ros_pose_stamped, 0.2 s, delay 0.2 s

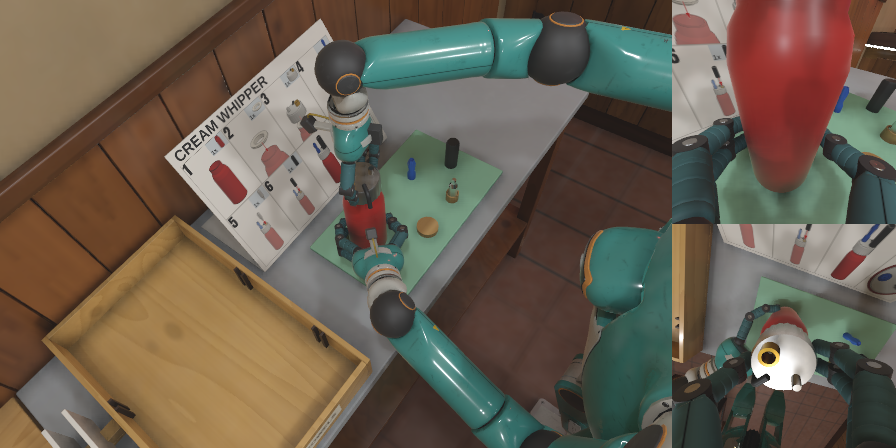R 555 36 203, -3 0 -100, 36 -93 -1, 61, tips 0 -40 145, 12 38 146, -12 38 146. L 551 38 66, 72 -61 -33, -65 -76 0, 69, tips 0 43 145, 12 -43 147, -12 -44 147. Base. Camera 187 417 892, 42 -35 -84, -77 -63 -12
right_pose: {position: {x: 0.5554, y: 0.0355, z: 0.2029}, orientation: {x: -0.983, y: -0.186, z: 0.014, w: 0.004}}
right_gripper: {position: 0.0610}
right_thumb: {thumb_x: 0.0000, thumb_y: -0.0404, thumb_z: 0.1455}
right_index: {index_x: 0.0115, index_y: 0.0377, index_z: 0.1463}
right_middle: {middle_x: -0.0115, middle_y: 0.0377, middle_z: 0.1463}
left_pose: {position: {x: 0.5509, y: 0.0378, z: 0.0662}, orientation: {x: 0.766, y: -0.283, z: 0.542, w: 0.202}}
left_gripper: {position: 0.0689}
left_thumb: {thumb_x: 0.0000, thumb_y: 0.0427, thumb_z: 0.1454}
left_index: {index_x: 0.0115, index_y: -0.0429, index_z: 0.1465}
left_middle: {middle_x: -0.0115, middle_y: -0.0439, middle_z: 0.1465}
base: {forward: 0.0000, left: 0.0000, turn_left: 0.000}

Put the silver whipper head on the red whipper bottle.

right_pose: {position: {x: 0.5549, y: 0.0346, z: 0.2007}, orientation: {x: -0.991, y: 0.134, z: 0.014, w: 0.003}}
right_gripper: {position: 0.0461}
right_thumb: {thumb_x: 0.0000, thumb_y: -0.0244, thumb_z: 0.1434}
right_index: {index_x: 0.0115, index_y: 0.0263, index_z: 0.1446}
right_middle: {middle_x: -0.0115, middle_y: 0.0272, middle_z: 0.1452}
left_pose: {position: {x: 0.5510, y: 0.0380, z: 0.0663}, orientation: {x: 0.766, y: -0.282, z: 0.542, w: 0.201}}
left_gripper: {position: 0.0540}
left_thumb: {thumb_x: 0.0000, thumb_y: 0.0111, thumb_z: 0.1376}
left_index: {index_x: 0.0115, index_y: -0.0171, index_z: 0.1417}
left_middle: {middle_x: -0.0115, middle_y: -0.0181, middle_z: 0.1426}
base: {forward: 0.0000, left: -0.0001, turn_left: 0.000}
